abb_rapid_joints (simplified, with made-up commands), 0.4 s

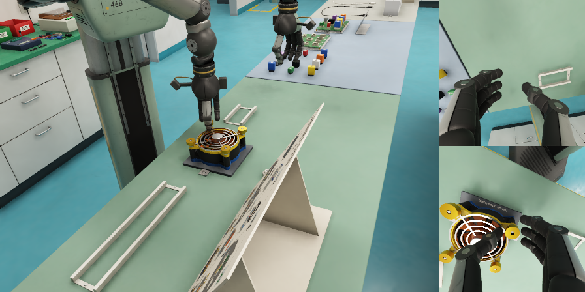R joints 105 1 -121 106 -56 8 53, 406 35 81, -4 2 -100, -77 64 4, 32, tips 0 -26 145, 23 23 146, 0 24 146, -23 23 146. L joints 130 80 -133 129 -83 4 -128, 370 394 162, -1 -2 -100, 10 -99 2, 34, tips 0 27 145, 23 -25 147, 0 -25 147, -23 -25 146. Torso joints 752. Base. Camera 1149 -475 573, -68 49 -54, 62 78 -8
T_ROB_R: MoveAbsJ [104.8,1.1,-120.5,106.4,-55.7,7.8,53.0], v10, fine, tool0;
T_ROB_R: g_MoveTo 31.7;
T_ROB_R: Set_thumb [0.0,-25.6,144.7];
T_ROB_R: Set_index [23.0,22.8,146.2];
T_ROB_R: Set_middle [0.0,23.8,146.4];
T_ROB_R: Set_ring [-23.0,22.8,146.2];
T_ROB_L: MoveAbsJ [130.0,79.6,-132.7,128.5,-82.9,4.0,-127.6], v10, fine, tool0;
T_ROB_L: g_MoveTo 34.3;
T_ROB_L: Set_thumb [0.0,26.8,144.7];
T_ROB_L: Set_index [23.0,-24.9,146.8];
T_ROB_L: Set_middle [0.0,-25.2,146.8];
T_ROB_L: Set_ring [-23.0,-25.0,146.3];
Set_torso [752.2];
Set_base [0.0,0.0,0.0];

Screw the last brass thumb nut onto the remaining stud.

T_ROB_R: MoveAbsJ [110.4,-3.7,-126.7,106.2,-48.3,12.2,4.8], v80, fine, tool0;
T_ROB_R: g_MoveTo 31.8;
T_ROB_R: Set_thumb [0.0,-25.4,144.8];
T_ROB_R: Set_index [23.0,23.2,146.3];
T_ROB_R: Set_middle [0.0,24.1,146.4];
T_ROB_R: Set_ring [-23.0,23.1,146.3];
T_ROB_L: g_MoveTo 33.8;
T_ROB_L: Set_thumb [0.0,26.4,144.6];
T_ROB_L: Set_index [23.0,-24.3,146.0];
T_ROB_L: Set_middle [0.0,-25.0,146.8];
T_ROB_L: Set_ring [-23.0,-25.3,146.3];
